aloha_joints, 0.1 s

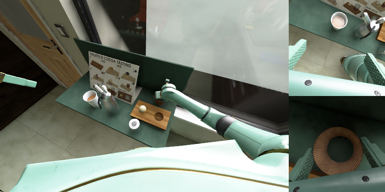R joints 29 27 -50 93 41 -86 -105, 491 -174 64, 47 -2 -88, -4 -100 0, 85. L joints -4 82 32 126 -123 109 -22, 367 395 427, 42 -16 -90, -35 -94 1, 110. Torso joints 494. Base. Head -6 55. Camera 97 -7 661, 57 -6 -82, -10 -99 0
[-0.074, 1.429, 0.560, 2.198, -2.141, 1.909, -0.376, 1.00, 0.498, 0.466, -0.875, 1.620, 0.717, -1.503, -1.826, 0.77, 0.494, 0.000, 0.000, 0.000, -0.105, 0.961]

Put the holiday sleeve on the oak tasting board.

[-0.073, 1.432, 0.557, 2.198, -2.138, 1.905, -0.374, 1.00, 0.499, 0.467, -0.875, 1.614, 0.717, -1.497, -1.830, 0.73, 0.494, 0.000, 0.000, 0.000, -0.104, 0.961]
